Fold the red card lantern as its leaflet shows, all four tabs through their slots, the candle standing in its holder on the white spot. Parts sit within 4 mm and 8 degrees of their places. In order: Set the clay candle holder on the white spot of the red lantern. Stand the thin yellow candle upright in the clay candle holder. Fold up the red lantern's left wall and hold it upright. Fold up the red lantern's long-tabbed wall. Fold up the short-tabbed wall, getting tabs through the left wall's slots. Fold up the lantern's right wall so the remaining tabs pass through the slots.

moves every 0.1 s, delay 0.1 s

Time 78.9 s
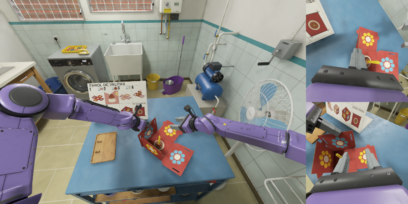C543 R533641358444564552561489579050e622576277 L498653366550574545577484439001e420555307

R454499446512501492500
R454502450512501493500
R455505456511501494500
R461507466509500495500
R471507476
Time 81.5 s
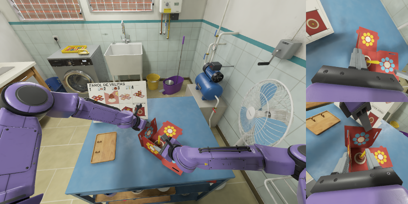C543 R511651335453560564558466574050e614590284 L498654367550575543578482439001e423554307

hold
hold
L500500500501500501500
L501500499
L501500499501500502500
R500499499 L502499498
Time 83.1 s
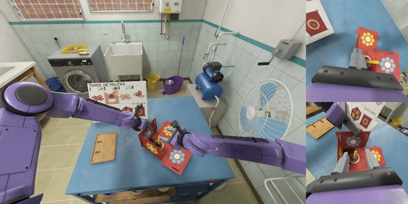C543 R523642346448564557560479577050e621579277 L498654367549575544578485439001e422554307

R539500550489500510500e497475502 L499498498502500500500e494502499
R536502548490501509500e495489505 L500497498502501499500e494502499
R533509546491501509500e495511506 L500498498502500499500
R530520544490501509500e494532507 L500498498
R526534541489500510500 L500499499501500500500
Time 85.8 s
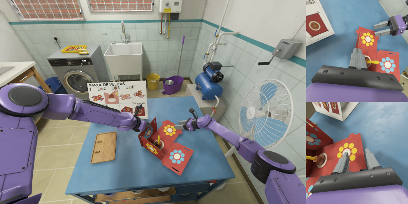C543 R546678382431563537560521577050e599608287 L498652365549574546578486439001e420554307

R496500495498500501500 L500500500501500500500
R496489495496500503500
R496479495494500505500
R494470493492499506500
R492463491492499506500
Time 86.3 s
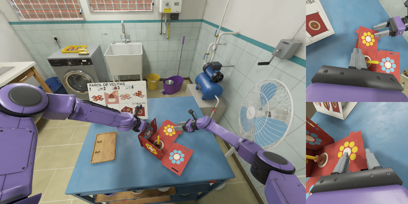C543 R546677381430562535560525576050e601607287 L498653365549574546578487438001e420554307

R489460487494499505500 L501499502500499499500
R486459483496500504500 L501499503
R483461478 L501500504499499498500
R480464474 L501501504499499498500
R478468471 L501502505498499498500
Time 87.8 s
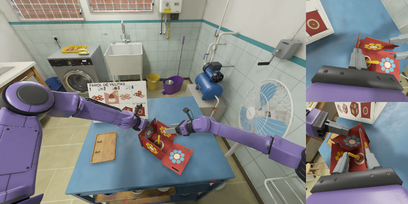C543 R526651355426561530558534574050e618588280 L498654367549575543578484439001e424553307

hold
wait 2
R499500499501500500500
hold
R499500498501500499500
R499500499501500499500 L501500499501500501500
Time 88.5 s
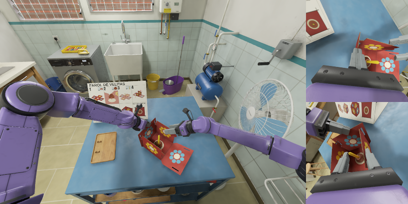C543 R525651355426560530558534574050e618588280 L498654367549575543578484439001e423553307

R499500499 L502500498501500502500
L504499497502500503500
L504499497503500504500
L504499497503500504500
L504500497
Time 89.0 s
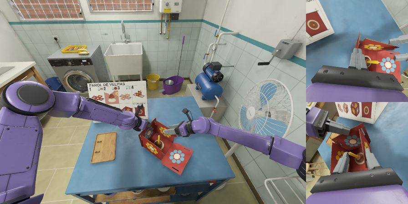C543 R525651355427561530558533575050e618587280 L499654366547576545578488439001e425552307

hold
hold
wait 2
L500501500
L499502501500500500500
R500500500 L497502502499500499500
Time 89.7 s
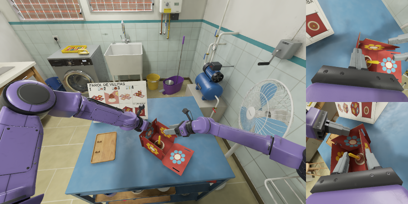C543 R525651355427561530558533575050e618587280 L500653366546576546578489439001e425552308

R501500501499500501500 L496502503498500498500
L495501503498499498500
R501499501 L496501503498499498500
hold
hold
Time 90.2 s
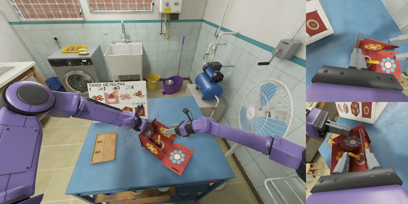C543 R525651355426561530558534574050e618588280 L498654366549576544578485439001e424553307

hold
hold
R500500501499500501500
R501500501
hold
R501500501499500501500
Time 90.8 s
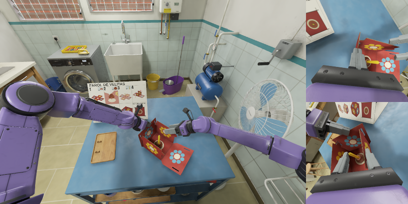C543 R526651355426560529558535574050e618588280 L498654367549575544578484439001e424553308

L501500500
L501500499501500502500
L503499498502500503500
L504499497503500504500
L504499497503500504500
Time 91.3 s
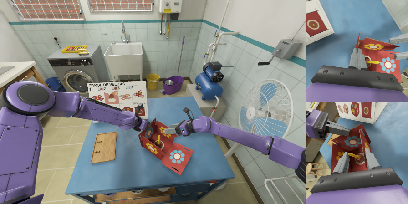C543 R526651355425560529557536574050e618589280 L499654366547576545578487439001e424553308

L503499497
L502500498502500502500
hold
hold
hold
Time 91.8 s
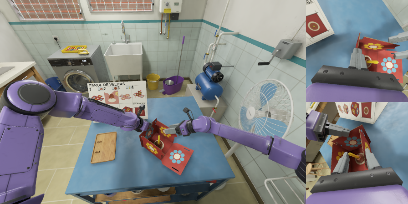C543 R526651355425560529557536574050e618589280 L500654366545576547578491439001e425552308

hold
L501500499501500501500
L502500499501500502500
L504499497503500504500
L505499496503500505500
L506499496504500505500
L505500496504500505500
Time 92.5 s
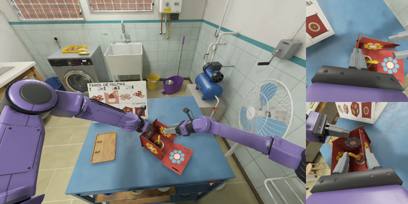C543 R526651355425560529557536574050e618589280 L501654365543576548579494438001e427552308

L504500496503500504500
R501499501 L503500497502500503500
R501496502
R503492503
R507485500
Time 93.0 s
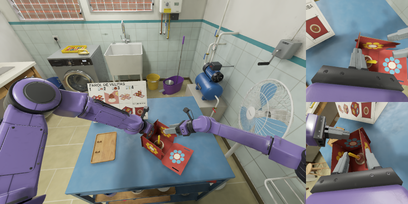C543 R526650356425560529557536574050e618589280 L502654364539576551579501438001e429551308

R513481496502500499500
R523482486504500498500
R533487477506500497500
R540497466507500496500
R542507458509500496500
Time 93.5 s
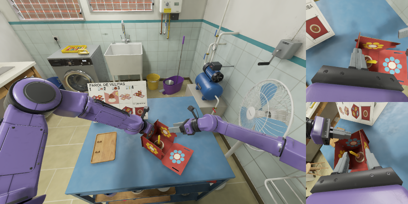C543 R532644353426560531558532575050e623585274 L502654364540576551579501438001e430551308

R540519452510500496500
R536528449510500496500
R532533447510500495500
R529536447510501495500
R526539449510501495500
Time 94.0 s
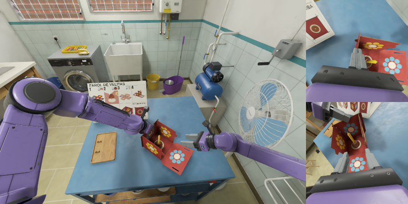C543 R547651335430560539560519578050e634585254 L502654364539576551579501438001e429551308

R523542453509501496500
R516546462509500496500
R510550471508500496500
R505550482506500496500
R501546490505500497500
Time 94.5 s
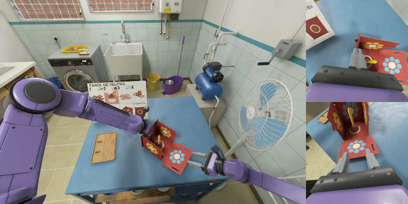C543 R555667318434558548561505579050e637588240 L502654364539576551579501438001e429551308

R499536496
R499526498
R499515499
hold
hold
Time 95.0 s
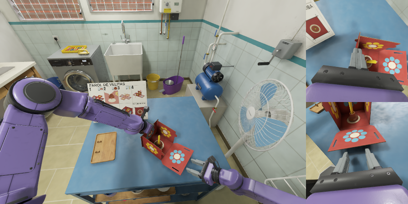C543 R555681316435557550561500579050e635598239 L502654364539576551579501438001e429551308

hold
hold
R498498501
R496496503
R492493506 L500500500500500501500
R489490509
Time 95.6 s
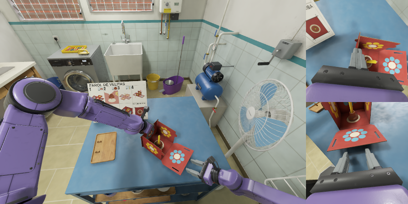C543 R555681316435557550561500579050e635598240 L502654364539576551579501438001e429551308

R486487511500501500500
R484486512
R483483513
R482480514
R481475516
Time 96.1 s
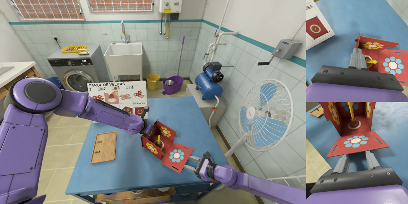C543 R549676321435557551562500579050e634592251 L502654364539576551579501438001e430551308

R478471518
R474469521e484464545
R471470524e478460549 Le502499500
R469474525e473460550
R470479525e469465547
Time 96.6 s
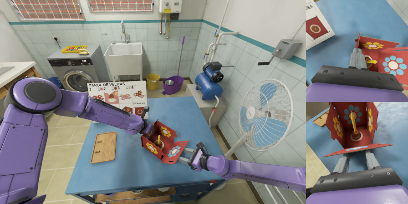C543 R539665328435557551562500579050e628578268 L502653364539576551579501438001e430550308

R473485522e472473538
R478490518e475480530
R483494513e480486522
R488497510e483490517
R491498507
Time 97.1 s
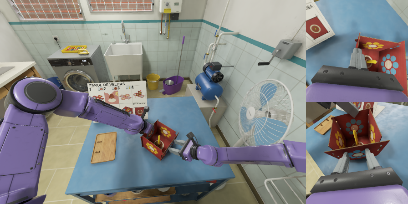C543 R530660335436557551562500579050e620571278 L502654364539576551579501438001e430551308

R494499504
hold
R498500501
hold
hold
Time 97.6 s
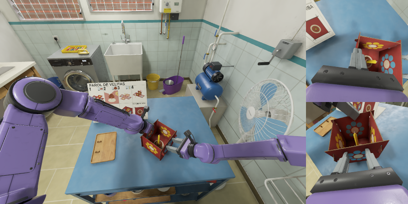C543 R528659337436557551562500579050e616569282 L502653364539576551579501438001e430550308

R500500500
R503500498
R508499494
R515498488 L501500499500500500523
R524494482
R530489478 L501499500
R534483475 L500493500
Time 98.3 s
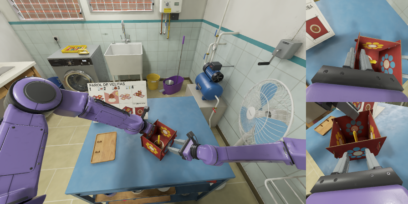C543 R532659334436557551562500578050e620569278 L502653364539576551579501438024e430550308

R534478475 L499486500500500500536
R529478478 L497476499501500499500
R522482483 L495468499503500497500
R513488489 L490463499506500495500
R507494494 L486462500508500492500
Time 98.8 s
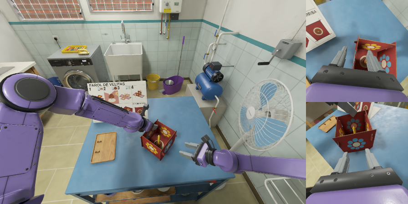C543 R544652326436557551562500578050e630565260 L502648364540576552579501438060e429546306

L484465500509500492500
L485470501509500492500
L490477501
L495485500504500496500
L498492500
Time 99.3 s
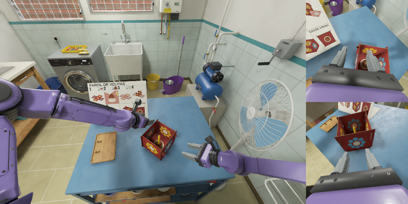C543 R546650324436557551562500579050e633565256 L497634363547565560579500438060e412546299

hold
hold
hold
hold
hold
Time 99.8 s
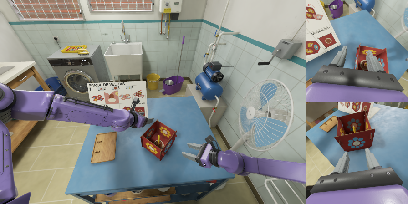C543 R546650324436557551562500578050e632565256 L496633363548564561579500438060e411547299

hold
hold
hold
hold
hold
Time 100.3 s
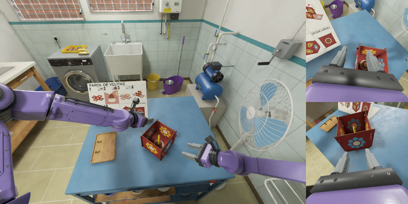C543 R546650324436557551562500578050e632565256 L496633363548564561579500438060e411547299

hold
hold
hold
hold
hold
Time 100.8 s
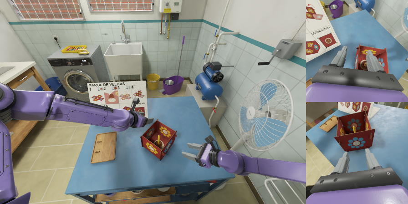C543 R546650324436557551562500578050e632565256 L496633363548564561579500438060e411547299

done
